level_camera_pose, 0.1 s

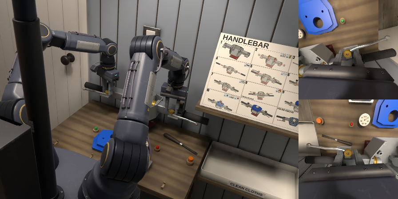R 159 676 1085, 0 100 0, -95 0 30, 34. L -145 677 1222, 0 100 0, -73 0 68, 34. Base. Camera 850, 4 50 86, 100 -9 0
R540669521500600500405500530034 L464669556500600500427500568034 B500500500

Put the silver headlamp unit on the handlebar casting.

R540665521500600501404500526034 L464665555501600500425501566034
